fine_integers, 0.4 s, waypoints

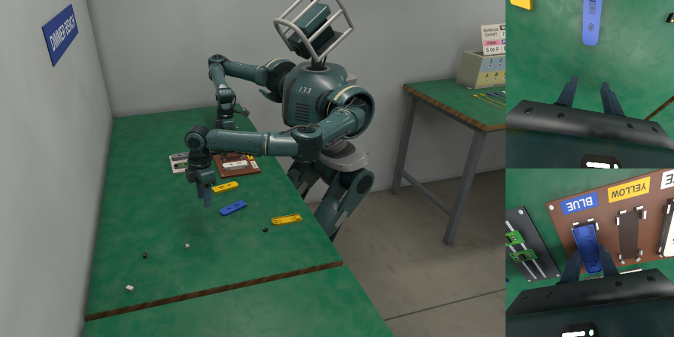R 303 -223 846, 1 0 -100, 25 97 0, 33. L 573 173 892, 0 0 -100, 1 100 0, 43. Base. Camera 906 1101 1560, -41 -76 -50, -87 49 -2
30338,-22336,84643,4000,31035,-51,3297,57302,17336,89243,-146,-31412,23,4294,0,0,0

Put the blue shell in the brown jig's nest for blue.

30352,-22230,83903,4001,31030,-65,2523,57302,17313,89278,-146,-31416,19,4294,7,-11,-2
